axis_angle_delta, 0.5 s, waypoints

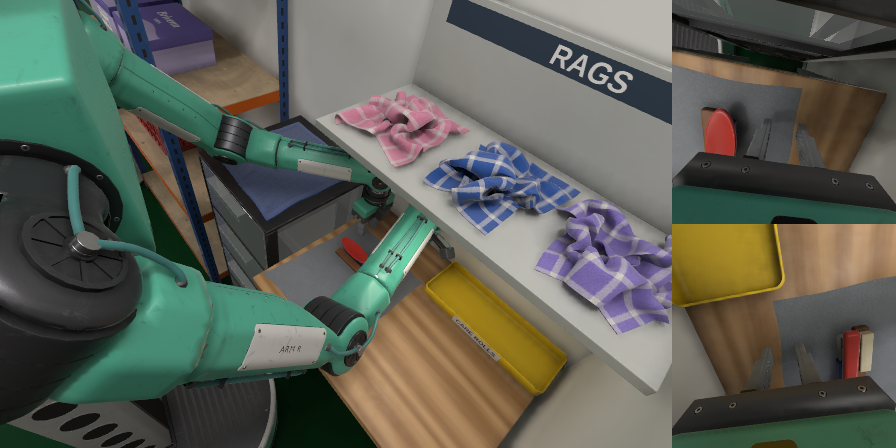R 668 -95 836, 0 0 -100, -98 -19 0, 31. L 632 47 832, -1 0 -100, 98 19 0, 34. Base. Camera 188 -430 1575, 38 54 -76, 87 -48 9

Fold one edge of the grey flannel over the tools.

right position: 0.1 0.0 -0.1; rotation: 0.00 -1.00 0.09 0.2
left position: 0.3 0.0 -0.2; rotation: -0.77 -0.62 0.14 0.1; gripper: 3.1
base: 0.0 0.0 0.0
